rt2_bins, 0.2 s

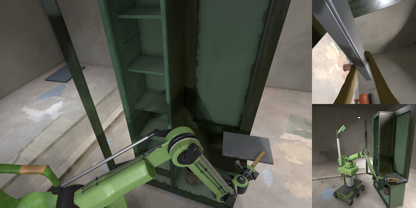R 20 -1000 660, 36 -93 1, -7 -2 100, 3. Camera -437 -227 1639, 75 -25 -61, -38 -92 -9

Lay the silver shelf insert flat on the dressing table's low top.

0 129 128 123 128 128 128 255
